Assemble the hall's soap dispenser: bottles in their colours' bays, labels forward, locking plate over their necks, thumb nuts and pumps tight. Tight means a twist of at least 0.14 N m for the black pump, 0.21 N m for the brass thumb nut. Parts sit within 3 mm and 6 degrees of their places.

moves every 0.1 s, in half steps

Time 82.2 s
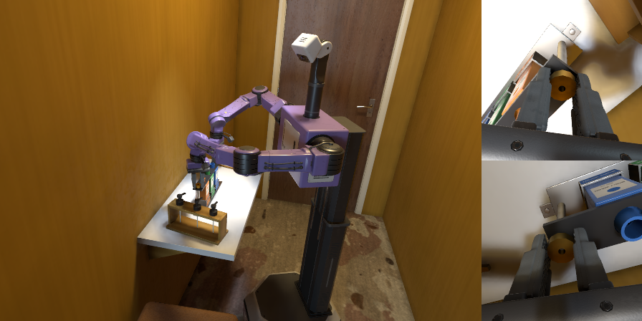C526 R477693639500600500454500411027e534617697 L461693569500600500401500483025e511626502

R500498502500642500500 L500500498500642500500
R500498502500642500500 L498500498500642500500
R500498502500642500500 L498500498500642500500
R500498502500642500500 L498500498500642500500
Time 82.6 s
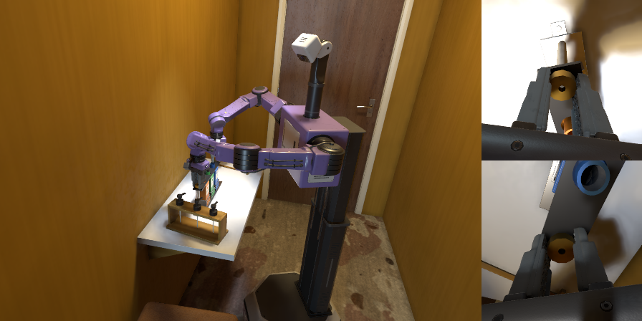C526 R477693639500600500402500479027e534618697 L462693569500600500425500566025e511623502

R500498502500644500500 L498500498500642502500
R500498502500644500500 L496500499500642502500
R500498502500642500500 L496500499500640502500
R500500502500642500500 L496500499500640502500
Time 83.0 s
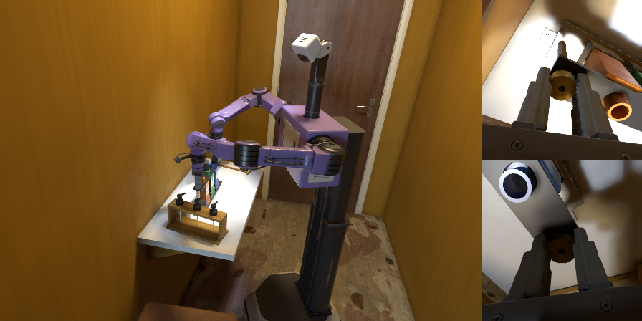C526 R477693639500600500422500563027e534618697 L462693568501600500504500600025e511620503

R500500502500642500500 L496500501500642502500
R500500502500644500500 L496500501500642502500
R500500502500644500500 L496500501500642502500
R500500502500642500500 L497500503500642500500
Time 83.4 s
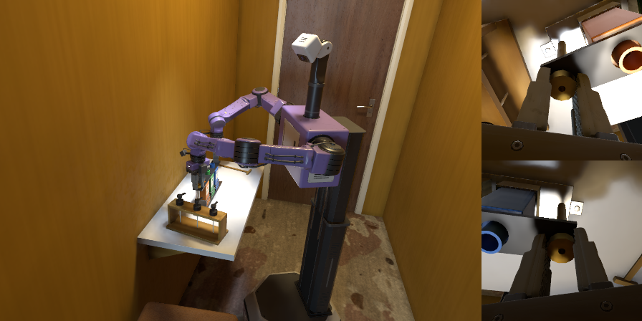C526 R477693639500600500501500600027e535619697 L462693568500600500580500560025e511618504

R502500502500642500500 L497500503500642500500
R502500502500640500500 L497500503502642500500
R500500502500640498500 L498500502502642500500
R500500502500640498500 L498500502502642500500
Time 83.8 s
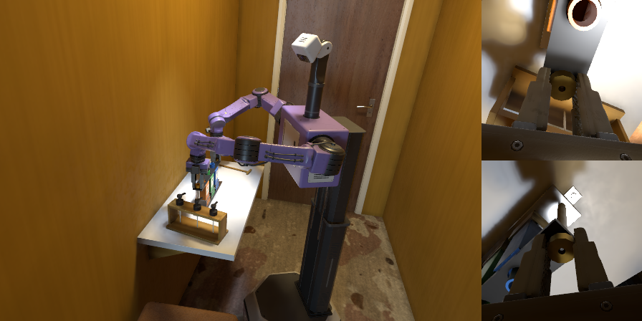C526 R477693639500600500579500562027e535620698 L461693568500600500597500475025e511617504

R500500500500642500500 L498500502500642500500
R500500500500642500500 L498500502500642500500
R500500502500640500500 L500500502500640500500
R500500502500640500500 L500500502500640500500
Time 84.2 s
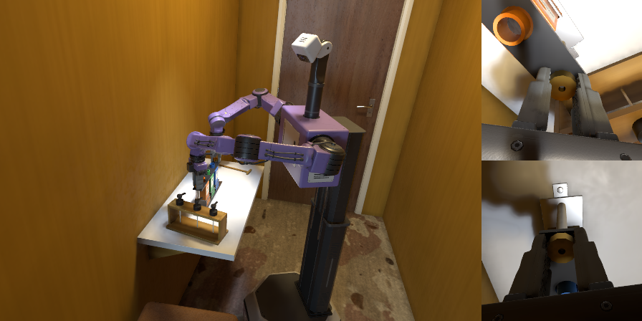C526 R477693639500600500597500477027e535620698 L461693568500600500541500409025e511616505

R500500502500640500500 L500500502500640500500
R500500502500610500500 L500500502500610500500
R500500502500562500500 L500500502500562500500
hold
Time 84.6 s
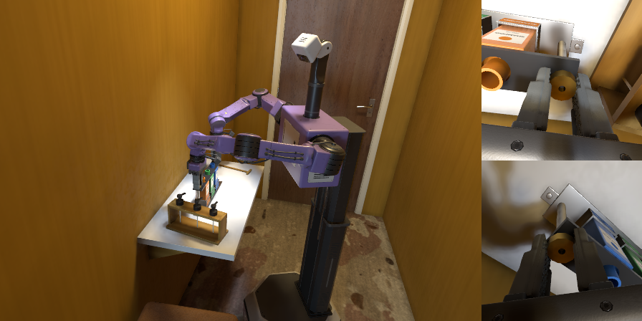C526 R477693639500600500560500420027e535621698 L461693569500600500472500404025e511615505

hold
hold
R500500502500500500510 L500500500500500500512
hold
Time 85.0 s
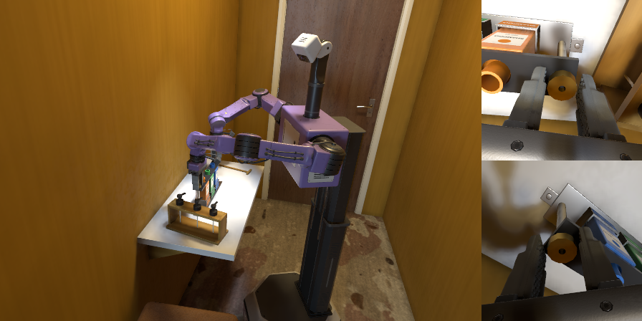C526 R477693639500600500558500419037e535621698 L461693569500600500470500404037e511615505

hold
hold
R500498498500488500500 L502500500500488500500
R500496498500444500500 L502498500500446498500
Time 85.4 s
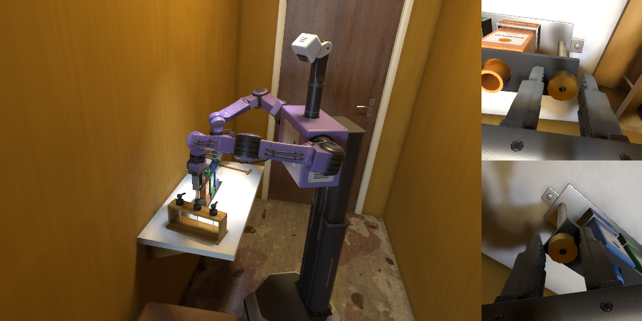C526 R477693640500600500562500422037e535621698 L461693569500600500475500403037e511615505

R500496500500398500500e498504500 L502498500500400498500
R500496500500370500500 L500498500500370500500
R500498500500362500500 L500500500500362500500
R500498500500360502500 L500500500500360500500
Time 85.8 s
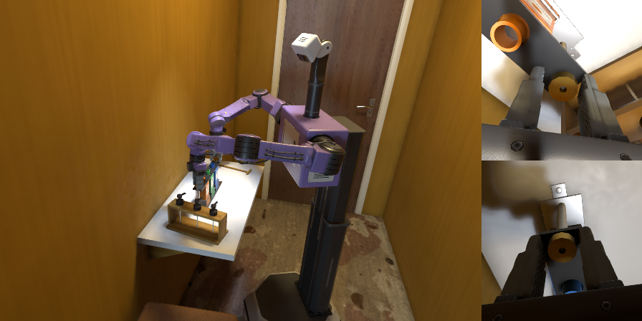C526 R477693640500600500600500490037e535621698 L461693569500600500552500414037e511616505

R500500500500360502500 L502500498500360500500
R500500500500360500500 L500500498500360500500
R500500498500360500500 L500500500500360500500
R500500500500360500500 L500500500500360500500
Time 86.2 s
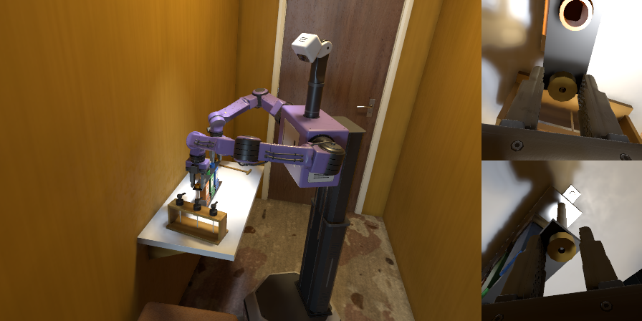C526 R477693639500600500570500571037e535620698 L461693569500600500599500487037e511617504

R500500500500360500500 L500500500500360500500
R500498500500360500500 L500500500500360502500
R500500500500360500500 L500500500500360502500
R500500500500360502500 L502500500500360500500
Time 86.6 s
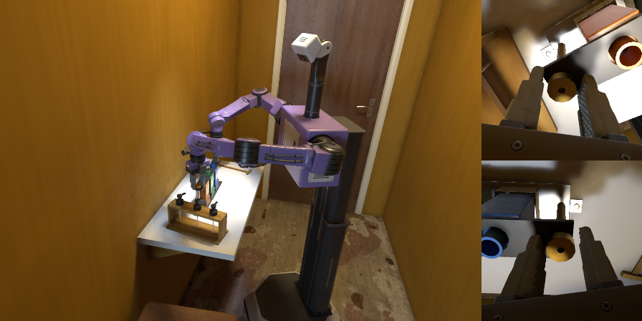C526 R477693640500600500489500599037e535619697 L461693569500600500573500569037e511618503

R500500500500360500500 L502500500500360500500
R500498498500360500500 L500500500500360500500
R500500500500360500500 L500500500500360500500
R502500500498360500500 L500500500500360500500
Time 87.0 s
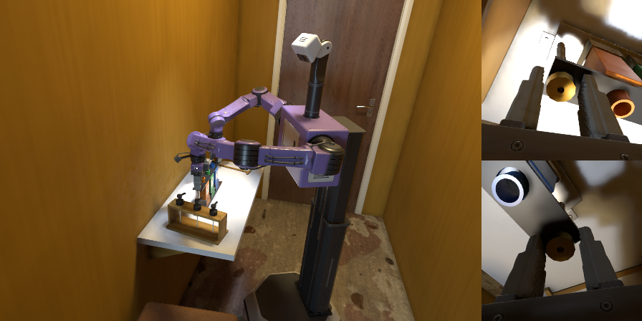C526 R477693640500600500415500553037e534618697 L461693569500600500492500600037e511620503

R502500500498360500500 L500498498500360500500
R502500500500360500500e500502500 L500498500500360500500
R500500500500360500500 L500500500500360500500
R500500500500360500500 L502500500500360500500
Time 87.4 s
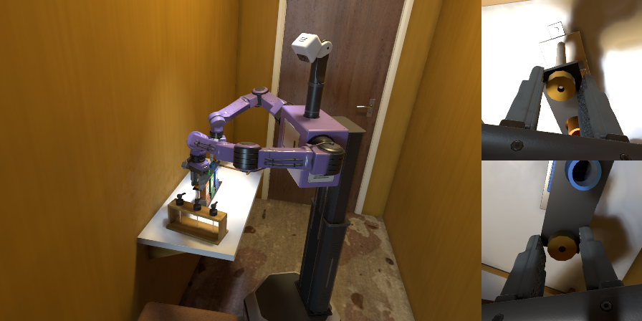C526 R477693640500600500405500468037e535619697 L461693569500600500417500556037e511622502

R500498500500360500500 L500500500500360500500
R500500500500360500500 L502500500500360500500
R500500500500360500500 L502500500500360500500
R500500500500360500500 L500500500500360500500
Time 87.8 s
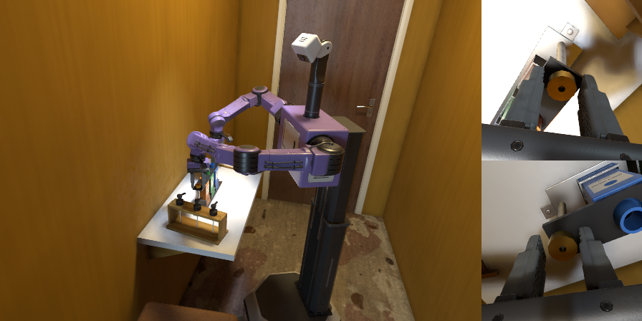C526 R477693640500600500466500406037e535617697 L461693568500600500404500471037e511625502

R500498500500372500500 L500500500500372500500
R500500500500414500500 L500500500500414500500
R500500500500460500463 L500500500500460500463
hold
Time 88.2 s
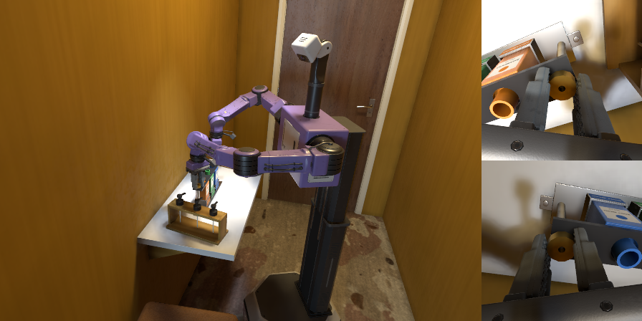C526 R477693639500600500514500401027e534617697 L461693569500600500429500429027e511627502

hold
hold
R500500502502512500500 L500500500500512500500
R500500502502556500500 L500500500500556500500
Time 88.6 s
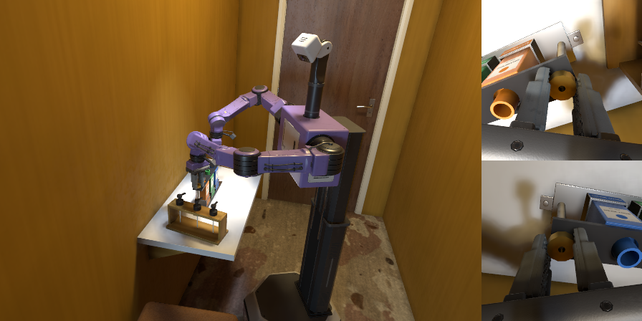C526 R477693639500600500510500400027e534616697 L461693569500600500426500433027e511627502

R500500502502602500500 L500500500500600500500
R500500502500632500500 L500500500500630500500
R500500502500640500500 L500500500500638500500
R500500502502642500500 L500500500500640500500
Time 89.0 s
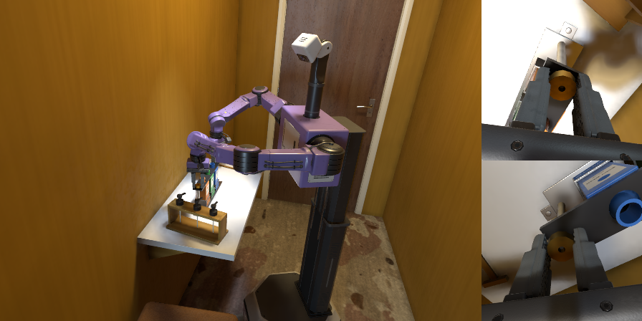C526 R477693639500600500436500423027e534617697 L461693569500600500400500506027e511625502

R500500502500642500500 L500500500500640500500
R500500500500642500500 L500500498500640500500
R500500500500642500500 L500500500500640500500
R500500500500642500500 L498500500500640500500
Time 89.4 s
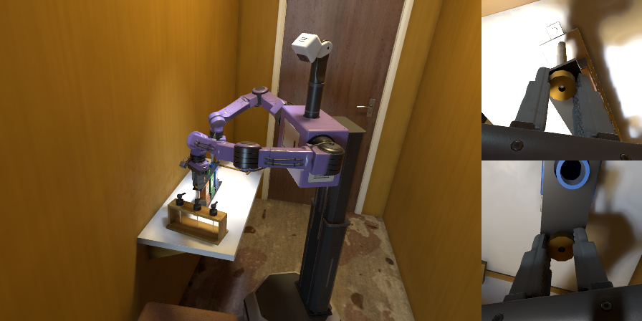C526 R477693639500600500400500502027e535618697 L461693569500600500442500582027e511622502

R500500500500642498500 L498500500500640500500
R500500500500640498500 L498500500500640500500
R500500500500640500500 L498502500500640500500
R500500500500640500500 L498502500500640502500
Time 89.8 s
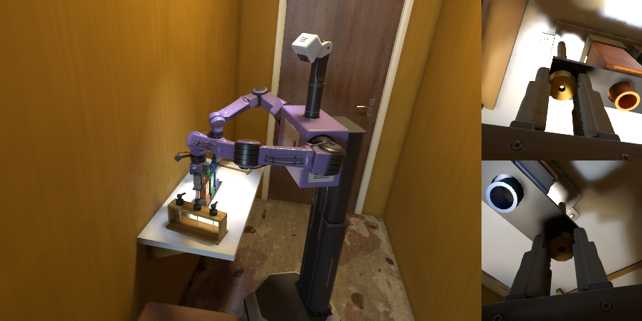C526 R477693639500600500439500579027e535619697 L462693568500600500527500596027e511620503

R498500500500640500500 L498502500500640502500
R498500502500640500500 L498502500500640502500
R498500502500640500500 L498502502500640500500
R498500502500642500500 L498502502500640500500
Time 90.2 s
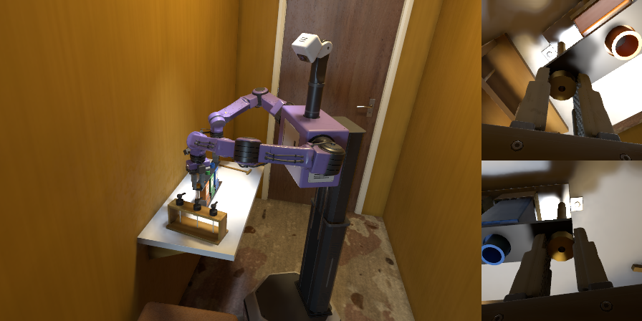C526 R477693639500600500523500597027e535619698 L461693568500600500592500540027e511618503

R498500502500640500500 L498502502500640500500
R498500502500640500500 L498502502500640500500
R498500502500640500500 L500502502500642500500
R498500502500640500500 L500502502500642500500
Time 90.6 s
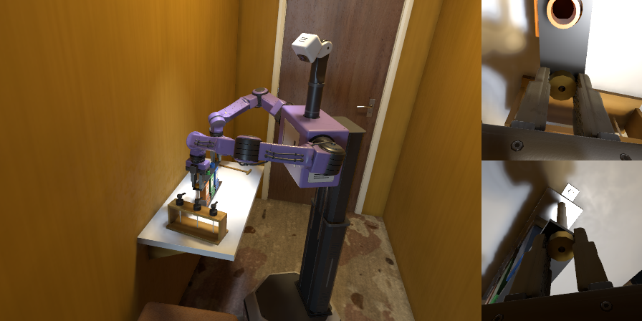C526 R477693639500600500590500543027e535620698 L461693568500600500588500453027e511617504

R498500502500640500500e503510503 L500502502500640500500
R498500502500640500500 L500502502500640500500
R498500502500640500500 L500502502500640500500
R500500502500640500500 L500502502500640500500
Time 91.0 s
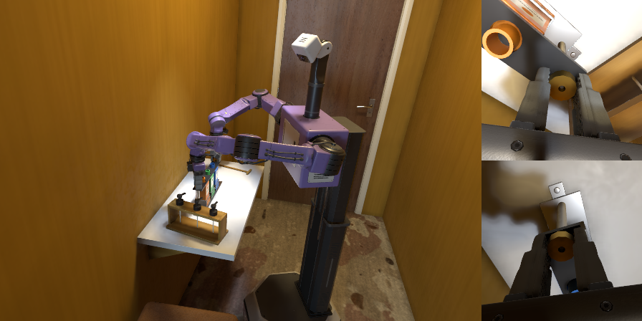C526 R477693639500600500590500457027e535621698 L461693568500600500519500402027e511616505

R500500502500630500500 L500502502500628500500
R500500502500588500500 L500502500500586500500
L500502500500540500500
hold
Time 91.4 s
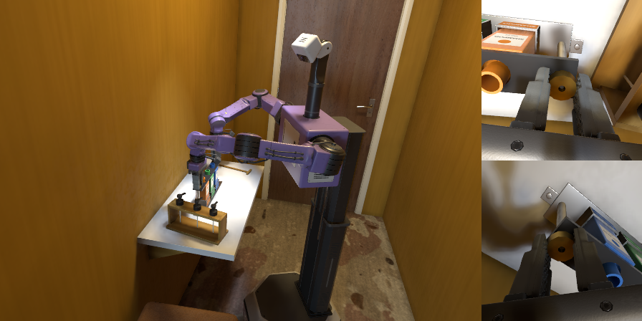C526 R477693639500600500559500419027e535621698 L461693568500600500470500404027e511615505

hold
R500500502500500500511 L500502500500500500510
hold
hold
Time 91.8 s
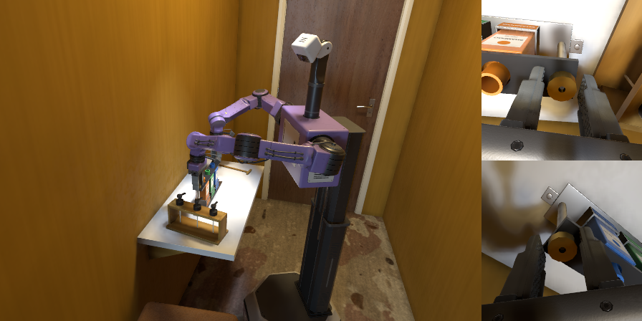C526 R477693640500600500558500419038e535622698 L461693569500600500470500405037e511615505

hold
L502498500
R500500500500468498500 L502498500500468500500
R500500500500420498500 L502498500500420500500
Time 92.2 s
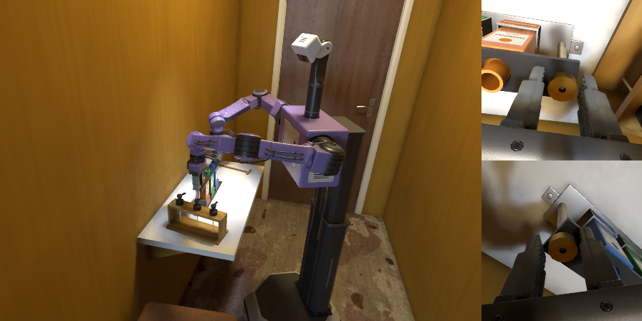C526 R477693640500600500567500426038e535621698 L461693569500600500481500402037e511615505

R500500500500380500500 L500500500500380500500
R500498500500364500500 L500500500500364502500
R502500500500360500500 L500500500500362502500
R500500500500360500500 L500500500500360500500
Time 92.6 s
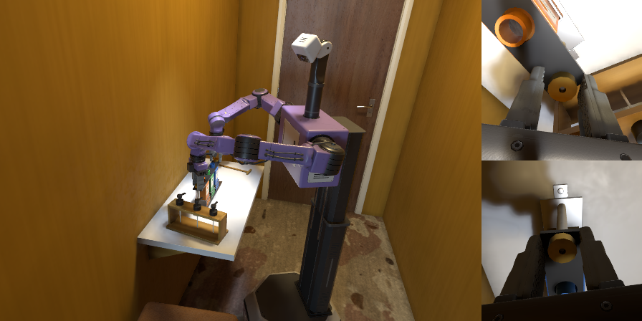C526 R477693640500600500600500502038e535621698 L461693569500600500561500421037e511616505

R500500500500360500500 L500500500502360500500
R500500500500360500500 L500500500500360500500
R500498500500360500500 L500500500500360500500
R500500500500360500500 L502500500500360500500
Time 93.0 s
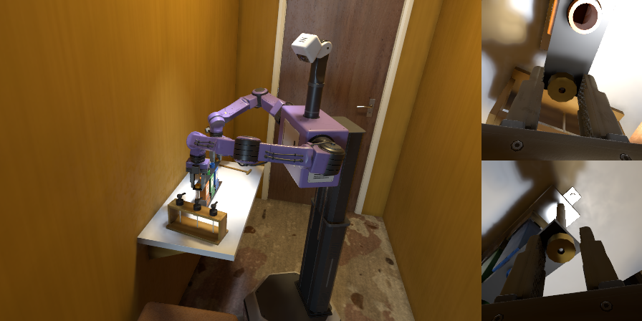C526 R477693640500600500562499579038e535620697 L461693569500600500600500498037e511617504

R500498500500360502500 L502500500500360500500
R500500500500360500500 L500500498500360500500
R500500498500360500500 L500500500500360500500
R500500498500360500500 L500500500500360500500
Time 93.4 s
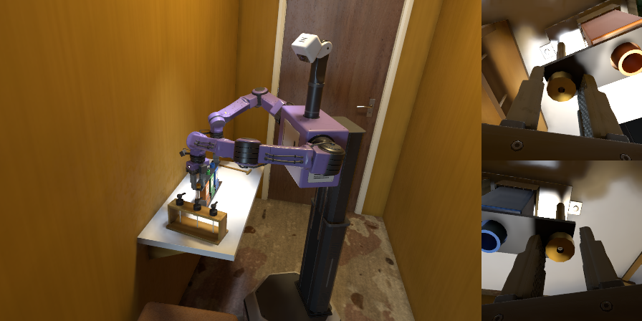C526 R477693640500600501477499597038e534619697 L461693569500600500565500576037e511619503

R500500500498360500500 L500500500498360500500
R502498500498360500500e507506505 L500500500500360500500
R502500500500362500500 L500500500500360500500
R502500500500360500500 L502500500500360500500
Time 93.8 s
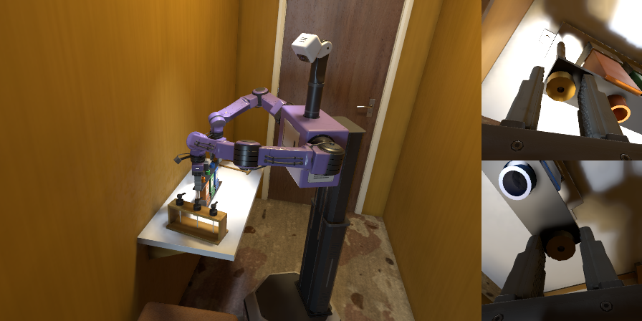C526 R477693640500600500410500544038e535619698 L461693569500600500481500598037e511621503

R500500500500360500500 L500500498498360500500
R500500500500360500500 L500500500500360500500
R500500500500360500500 L500500500500360500500
R500498500500360500500 L502500500500360500500
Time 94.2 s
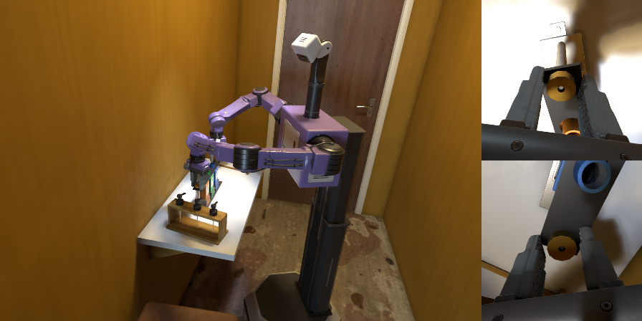C526 R477693640500600500410500457038e535619697 L461693569500600500412500547037e511623502

R500498500500360500500 L502500500500360500500
R500500500500360500500 L500500500500360500500
R500500500500360500500 L500498500500360500500
R500500500500360500500 L500500500500360500500
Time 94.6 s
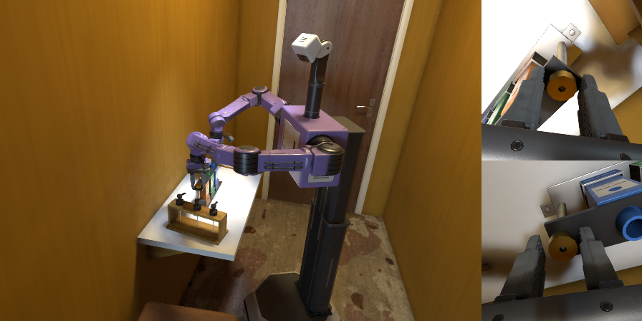C526 R477693640500600500476500403038e535617697 L461693569500600500408500461037e511626502

R500500500500392500500 L500500500500392500500
R502500500500440500463 L500500500500440500463
R500500498500478500500
L502500500500496500500
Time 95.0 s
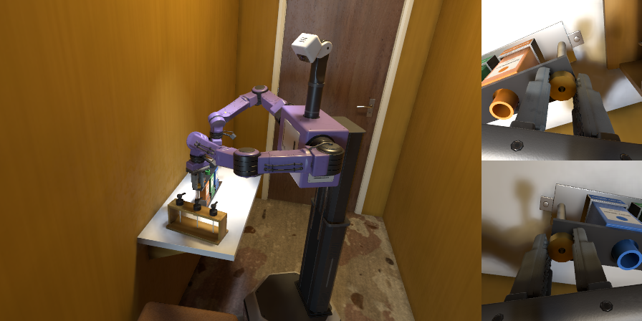C526 R477693639500600499514499401025e534616697 L461693569500600500429500430027e511628501

hold
hold
R498500502500532500500 L502500500500532500500
R498500502500580500500 L502500500500580500500
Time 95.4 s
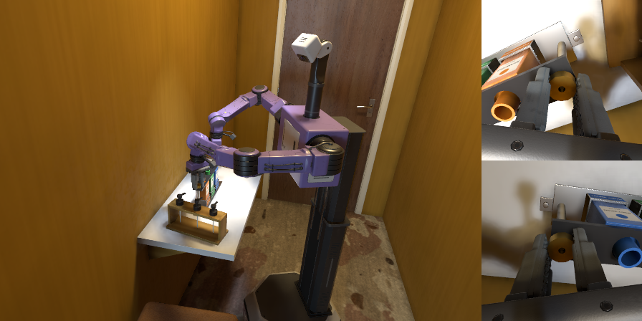C526 R477693639500600499504499400025e534616697 L461693569500600500422500438026e511627501

R498500502500620500500 L502500500500620500500
R498500502500638500500 L502500500500636500500
R498500502500642500500 L500500500498640500500
R498500502500644500500 L500500500498642500500
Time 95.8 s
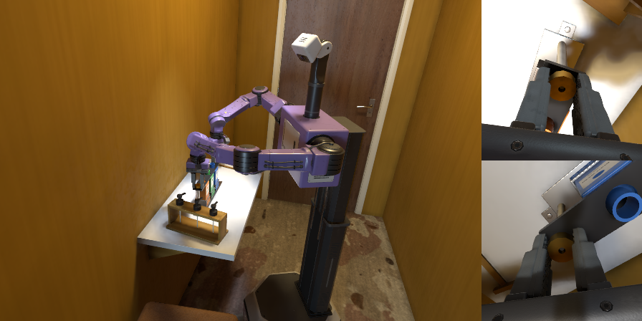C526 R477693639500600499428499431025e535617697 L461693569500600500401500516026e511625502

R498500502500644500500e500512500 L500500500498644500500
R498500502500644500500 L500500500500642500500
R498500502500642500500 L500500500500640500500
R499500504500642500500 L500500500500640500500
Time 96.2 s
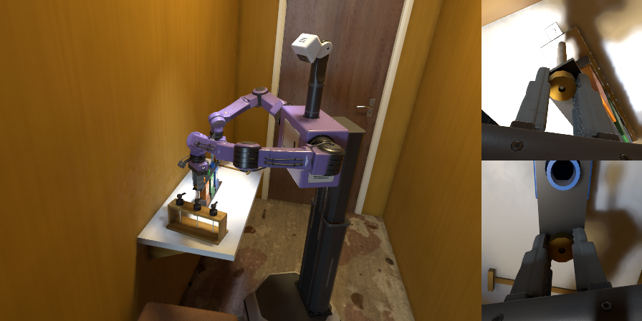C526 R477693639499600500401499512025e535619697 L461693568500600500452500588026e511622503

R499500504500642500500 L500500500500640500500
R501500504500644498500 L500500500500640500500
R501500504500644498500 L500500500500640500500
R501500504500644498500 L500500500500640502500
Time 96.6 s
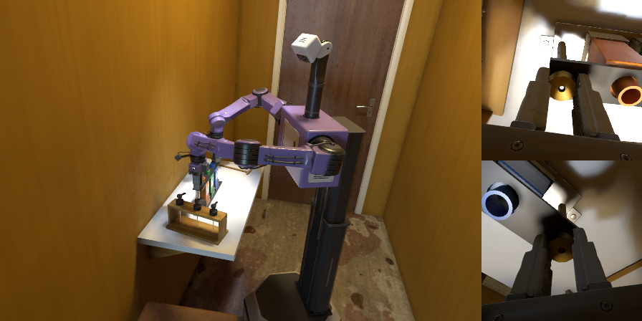C526 R477693639499600500448500585025e535620698 L461693568500600500538500593026e511620503

R500500502502642498500 L500500500500640502500
R500500502502642498500 L500500500500640500500
R500500502500642498500 L500500500500640500500
R500500502500642500500 L500500502500640500500
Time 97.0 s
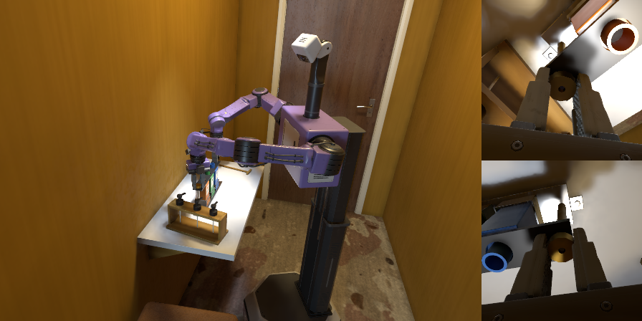C526 R477693639500600500534500594025e535620697 L461693568500600500596500529026e511618504

R500500502500642500500 L500500502500640500500
R500500502500642500500 L500502502500640500500
R500500502500640500500 L500502502500640500500
R500500502500640500500 L500502502500640500500
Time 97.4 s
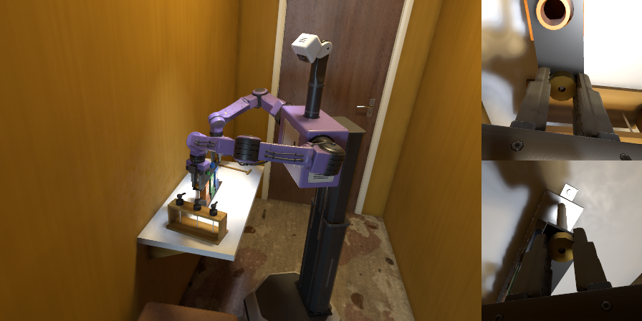C526 R477693639500600500595500532025e535620698 L461693568500600500583500444026e511617504

R500500502500640500500 L500502502500640500500
R500500502500640500500 L500502502500640500500
R500500500500640500500 L500502502500640500500
R500500500500640500500 L500502502500640500500
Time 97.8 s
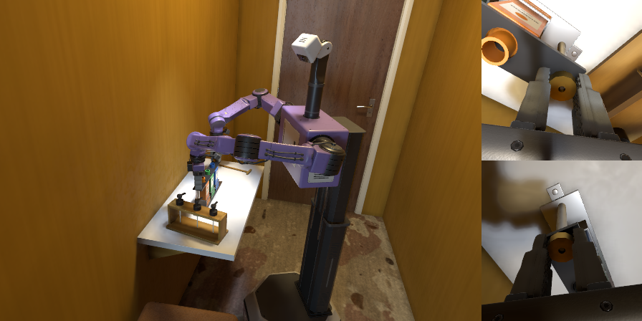C526 R477693639500600500585500447025e535621698 L461693568500600500508500400026e511616505

R500500500500610500500 L502502502500610500500
R498500500500562500500 L502502500500562500500
hold
hold
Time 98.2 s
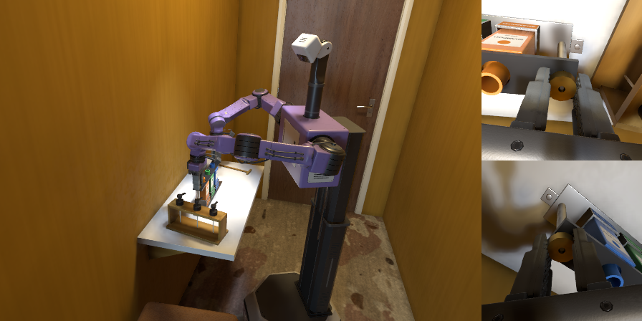C526 R477693639500600500558500419025e535621698 L461693568500600500470500405026e511615505

R498500502
L500500500500500500500
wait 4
R498500502500498500512 L500500500500500500511
hold
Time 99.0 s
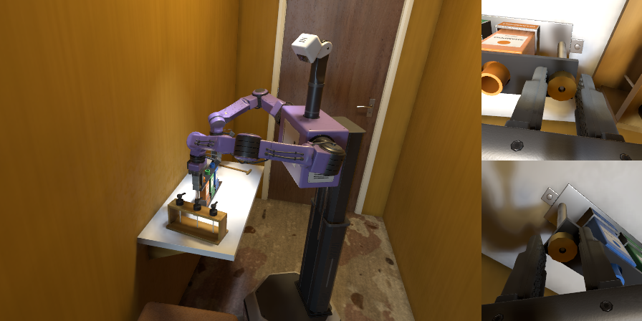C526 R477693640500600500558500419037e535621698 L461694568500600500470500405037e511615505

R500500500
hold
R502498498500478500500 L500500500500476500500
R500498498500434500500 L502500500500432500500
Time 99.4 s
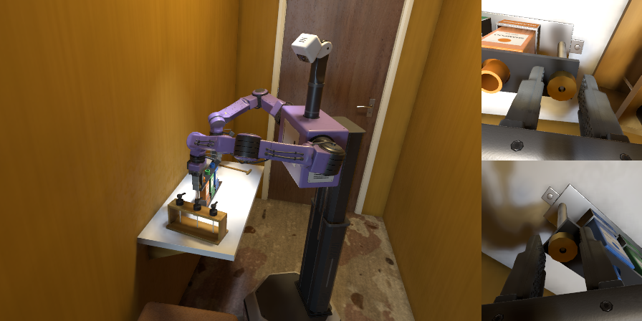C526 R477693640500600500565500424037e535621698 L461694568500600500478500402037e511615505

R500500500500394498500 L502500500500390498500
R500500500500374498500 L502500500500368500500
R500500500500368500500 L500500500500364500500
R500500500498368500500 L500500500500362500500
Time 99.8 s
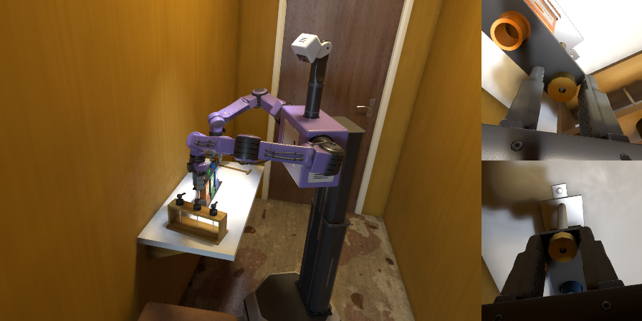C526 R477693640501600500600500492037e534620697 L461694569500600500556500417037e511616505

R500500500500368500500 L500500500502362500500
R500500500500368500500 L500500500500362500500
R500500500500366500500 L500500500500364500500
R500500500500366500500 L500500500500362500500
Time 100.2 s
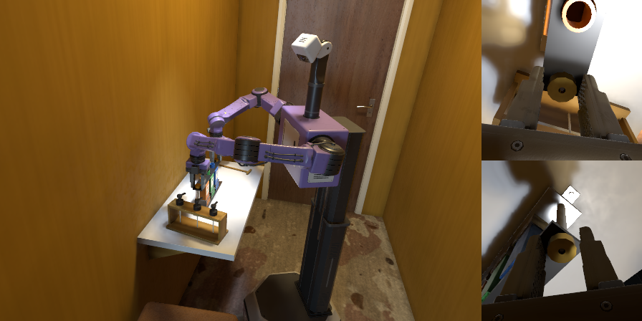C526 R477694640501600501572499570037e534619697 L461694569500600500599500490037e511617504

R500498500500366500500 L502500500500362500500
R500498500500368500500 L502500500500362500500
R500500500498368500500 L500500500500364500500
R500500500498368500500 L500500500500364500500
